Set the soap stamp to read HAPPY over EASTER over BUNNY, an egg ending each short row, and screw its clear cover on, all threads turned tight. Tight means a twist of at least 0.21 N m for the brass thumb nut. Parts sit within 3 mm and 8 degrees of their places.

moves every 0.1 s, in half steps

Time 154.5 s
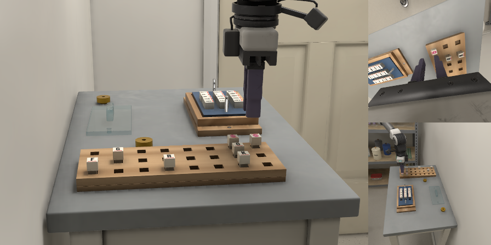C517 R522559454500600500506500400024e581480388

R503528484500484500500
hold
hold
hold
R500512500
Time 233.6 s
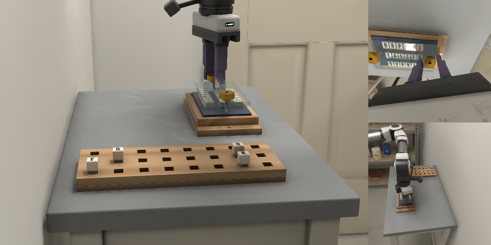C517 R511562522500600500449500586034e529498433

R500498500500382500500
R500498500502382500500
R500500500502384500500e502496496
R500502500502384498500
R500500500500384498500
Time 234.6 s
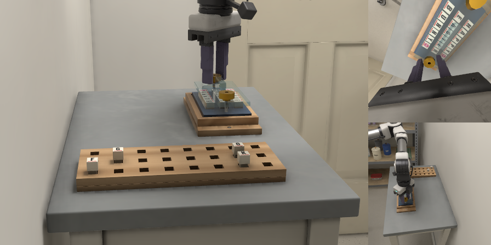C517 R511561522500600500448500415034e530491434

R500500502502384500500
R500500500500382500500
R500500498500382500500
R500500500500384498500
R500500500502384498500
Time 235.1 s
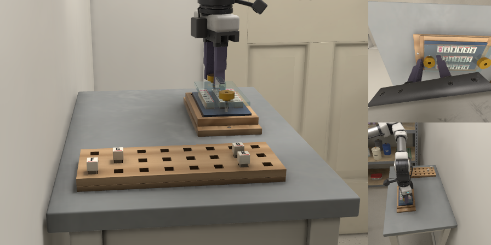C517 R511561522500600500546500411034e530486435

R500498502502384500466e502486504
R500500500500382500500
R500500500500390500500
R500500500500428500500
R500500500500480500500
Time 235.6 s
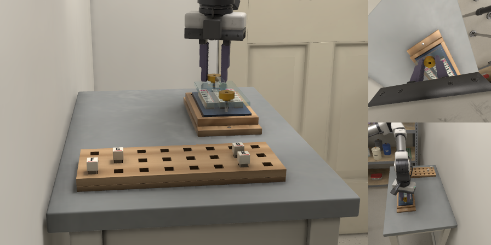C517 R511561522500600500598500482027e531482436

R500500500500540500500
R500500500500588500500
R500500500500612500500
R500500500500616500500
R500500500500616500500
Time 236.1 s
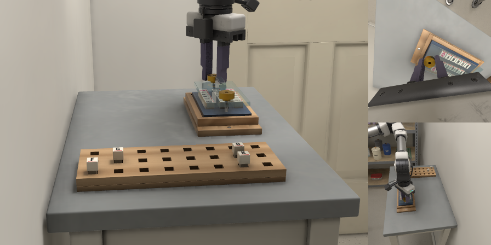C517 R511561522500600500565500424026e530486435

R500500500500616502500
R500500500500616502500
R500500500500618502500e496524498
R500500500500618500500
R500500500500616500500
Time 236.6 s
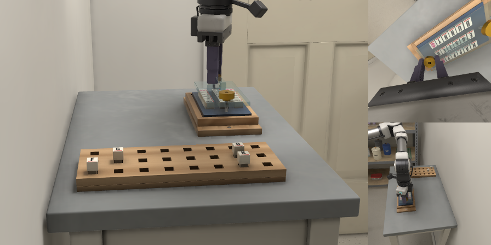C517 R511561522500600500468500405026e530491434

R500500500500616500500
R500500500500616502500
R500500500500616502500
R500500500500616500500
R500500500498618500500
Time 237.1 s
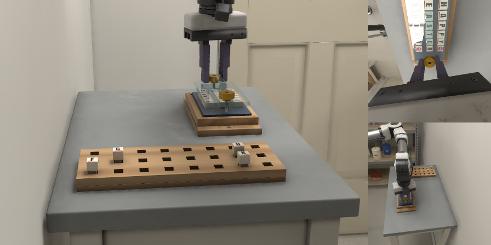C517 R511561522500600500403500477026e529494433

R500500500498618502500e498518498
R500500500500616502500
R500500500500616500500
R500500500500616500500
R500500500500618500500
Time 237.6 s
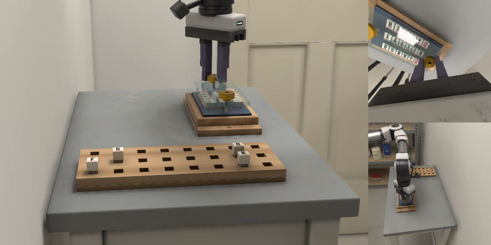C517 R511562522500600500430500572026e529498433

R500500498500618500500
R500500500500616502500
R500500500500616502500
R500500500500616502500
R500500500500616502500e500512498
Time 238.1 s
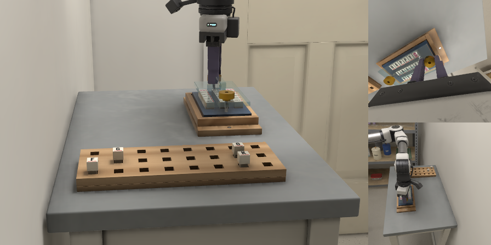C517 R511562522500600500515500599025e529500433

R500500500500616502500
R500500500500618502500
R500500500500610502510
R500500500500574502509
R500500500500532500500
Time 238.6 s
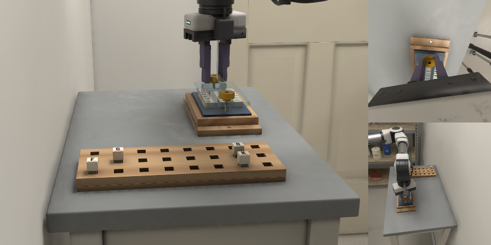C517 R511562522500600500592500539025e529502433

R500500500500508500500
hold
hold
hold
hold
R500500500500454500500
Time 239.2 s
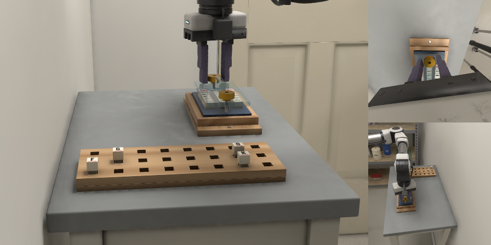C517 R511562522500600500593500537034e529502433

R500500500500408500500
R500500500500384500500
R500500500500384500500e500498498
R500500500500384500500
R500500500500384498500
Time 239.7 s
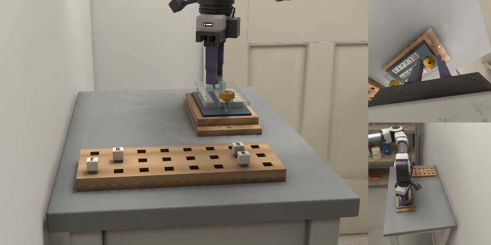C517 R511562522500600500519500598034e529501433

R500500498500382498500
R500500498500382500500
R500500500500384500500
R502500502500384500500
R500500500502382500500
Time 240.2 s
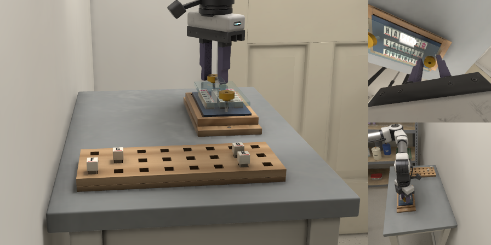C517 R511562522500600500425500567034e529498433

R500500500502382500500
R500500500500384500500
R500500500500384498500
R500500500500384498500
R500500498500382500500
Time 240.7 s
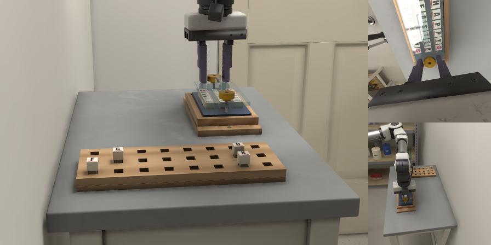C517 R511562522500600500404500471034e529495433

R500500500500382500500
R500500502502384500500
R500500500500384500500e502490498
R500500498500384500500
R500500500500382500500
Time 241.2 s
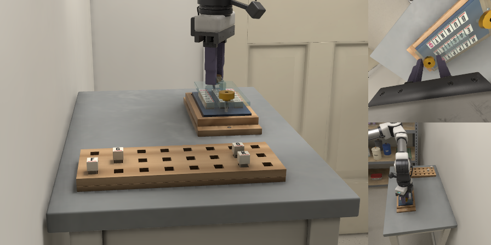C517 R511562522500600500466500406034e530491434

R500500500500382500500
R500500500500384500500
R500500500500384500500
R500500500502384500500
R500498500502382498466
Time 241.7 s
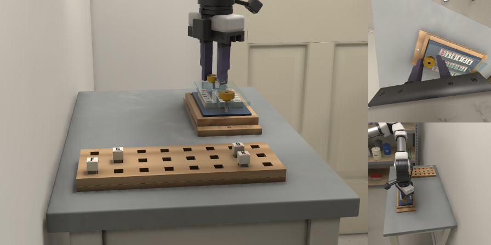C517 R511562522499600500571500429034e530486435

R500498500500382498500
R500500500500390500500
R500500500500430500500
R500500500500478500500
R500500500500540500500
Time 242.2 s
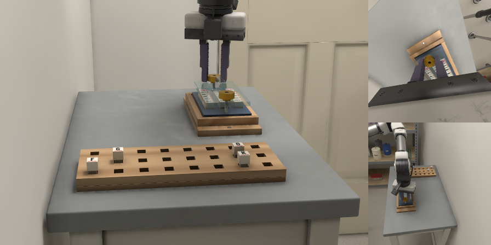C517 R511561522500600500598500481025e531482436

R500502500500586500500
R500502500500610500500e494530494
R502502500500614500500
R502502500500616500500
R502502500500616502500
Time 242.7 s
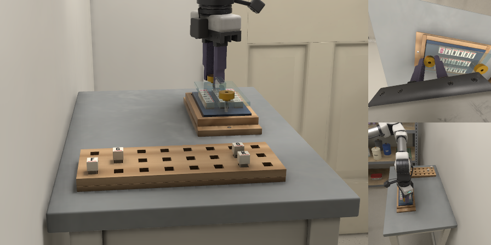C517 R511562522500600500540500408025e530488434

R502502500500616502500
R502502500500614500500
R502502500500614500500
R502502498500614502500
R502502498500616502500e498522496
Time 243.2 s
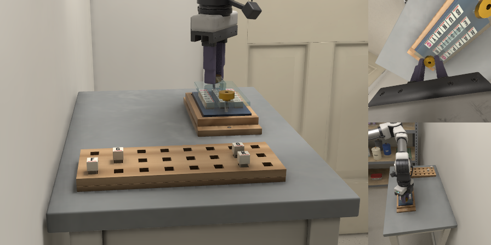C517 R511562522500600500444500417025e530491434

R502502498498616500500
R502502498498616500500
R502502498498614500500
R502502498500614502500
R500502498500616502500
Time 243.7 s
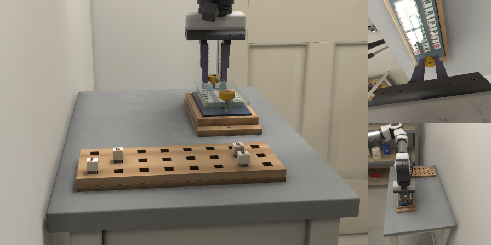C517 R511562522500600501400500503025e529496433

R500502498498616502500
R500502498498614502500
R500502498498614502500e498516500
R500502498500616502500
R500502498500616502500
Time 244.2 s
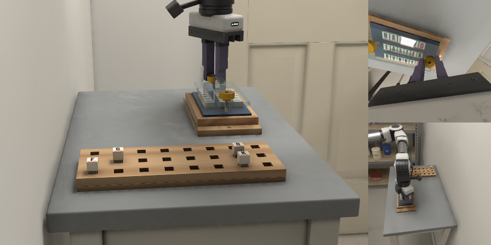C517 R511562522500600500449500586025e529499433

R500502498500616502500
R500502498500616500500
R500502498500610500500
R500502498498574500500
hold
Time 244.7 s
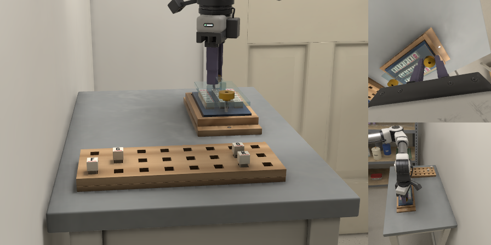C517 R511562522500600500528500596027e529500433

R500500498500508500500
hold
hold
R500500500500530502500
R500500500500556502500
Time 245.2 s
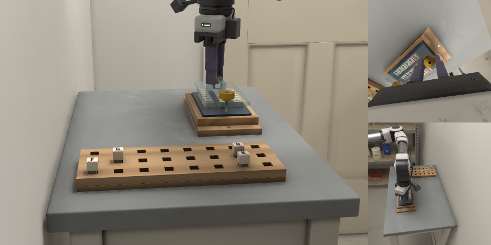C517 R511562522500600500541500591027e529500433

R500500498500548500500
hold
hold
hold
R500500500500546500500e498512504
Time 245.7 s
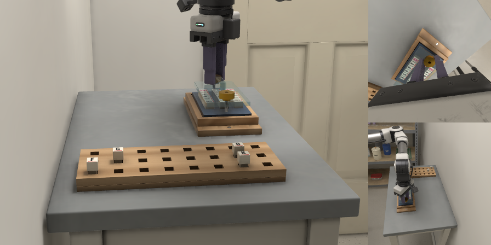C517 R511562522500600500556500583026e529501433

R500500500500584500500
R500500500500570500500
hold
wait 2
R500500500500502500510
R500500500500502500507
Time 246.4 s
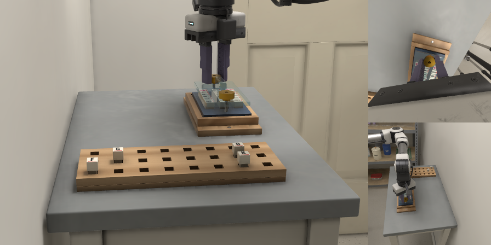C517 R511562522500600500583500556027e529502433

hold
hold
hold
hold
R500484500
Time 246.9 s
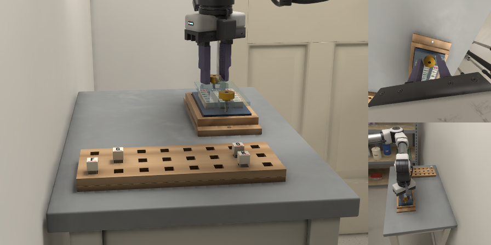C517 R511562522500600500583500555034e529502433

R500452500
R500444490500478500504
R503466474500442500500
R503490462500412500500
R504500460500400500500
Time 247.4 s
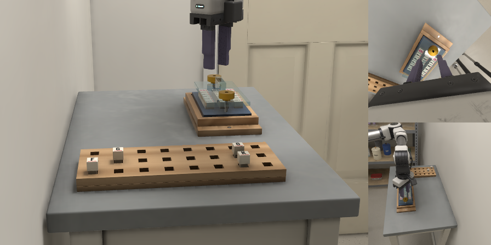C517 R512553516500600500552500585038e531497429

R503500464500398500500
R505500466500398500500
R503500468500398498500
R503500470500398498500
R503500470500400500500
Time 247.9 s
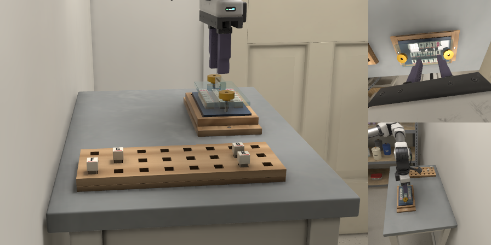C517 R513553508500600500466500594038e536493421

R505500470500400500500
R503500472502398500500
R503500472502398500500
R503500470500398498500
R505500470500400498500
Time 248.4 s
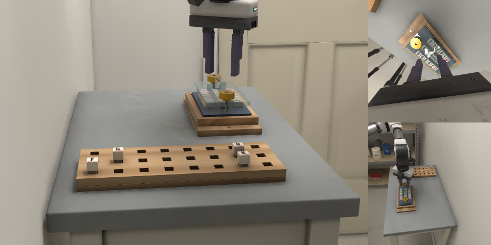C517 R513553501500600500405500532038e541489415

R503500470500400500500
R503500468500398500500
R503500468500398500500
R503500464500398500500
R505508466502408500500
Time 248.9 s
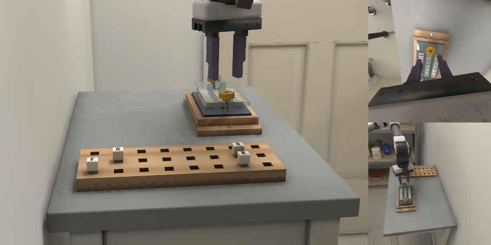C517 R514554492500600500416500446038e547483410

R503518470502422500500
R503518482500446498500
R500510492
R500504498500494500500
R500500500
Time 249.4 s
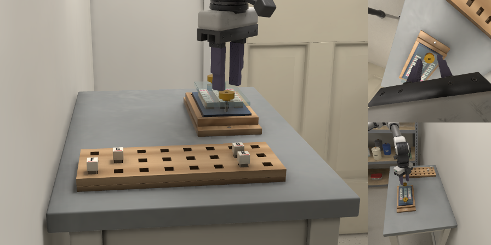C517 R515556489500600500436500423038e550482407

hold
R500506502
R500518502
R500526502
R500524502
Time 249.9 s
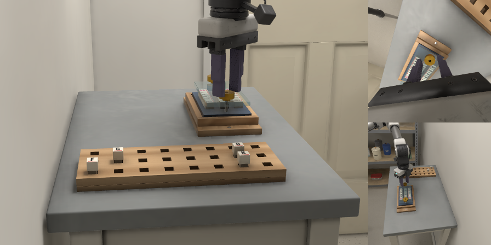C517 R515560489500600500436500423038e550483407

R500516500
R500508500
R500502500
hold
R500500500500500500462
R500500500
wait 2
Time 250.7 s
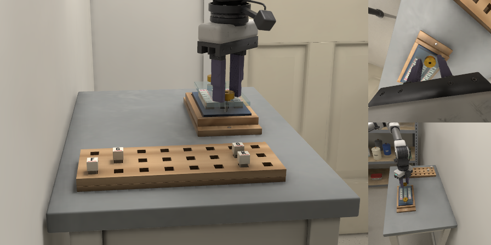C517 R515562489500600500436500423037e549484407

hold
hold
hold
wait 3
R500500500500542500500
R500500500500586500500
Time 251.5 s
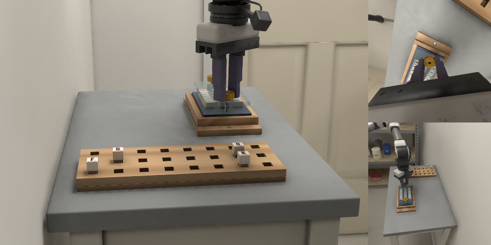C517 R515562489500600500423500436026e549484407

R500500500500608500500
R500500500500610500500
R500500502500610502500
R502500502500610502500
R502500500500610502500
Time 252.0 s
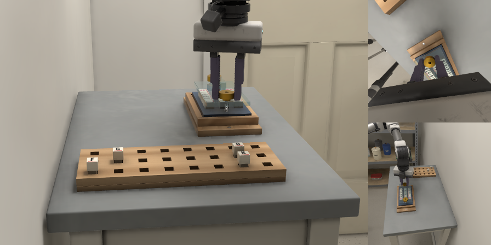C517 R515562489500600500403500526026e549489406

R502500500500610500500
R500500500500612500500
R500500500500604502500
R502500500500568502500
hold
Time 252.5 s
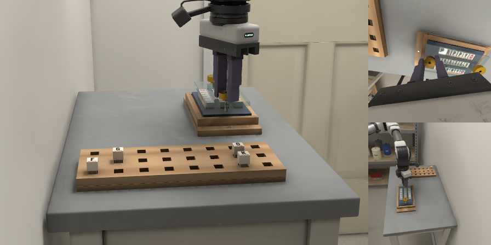C517 R515562489500600500449500586026e548492406

R502500500500506500500
hold
R502500500500506500500
R502500500500532500500
R502500500500554500500e500516498
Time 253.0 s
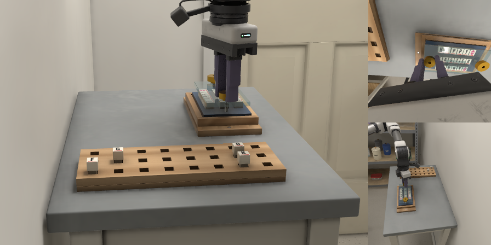C517 R515562489500600500462500593026e548492406

R502500500500546500500
hold
hold
hold
R502500500500530500500
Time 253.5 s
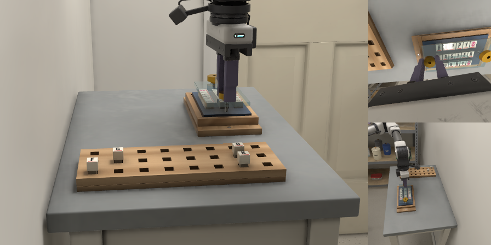C517 R515562489500600500477500597026e548494405

R502500500500556500500
R502500500500548500500
hold
hold
hold
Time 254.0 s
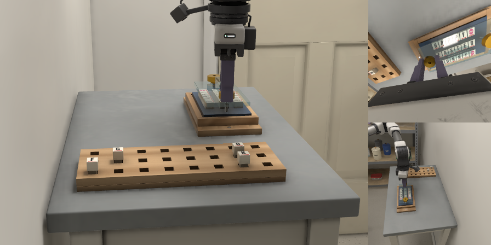C517 R515562489500600500503500600026e548495405

R502500500500506500500
R502500500500532500500
R502500500500556500500
R502500500500546500500
hold
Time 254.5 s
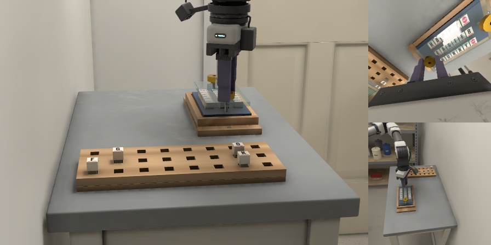C517 R515562489500600500530500595026e548496405

hold
hold
R502500500498532500500
R502500500498558500500
R502500500500548500500
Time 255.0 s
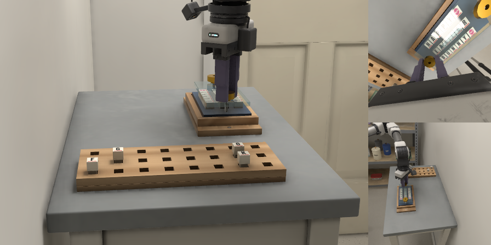C517 R515562489500600500552500585026e548496405

hold
R502500500500506500500
hold
hold
R500500500500532500500
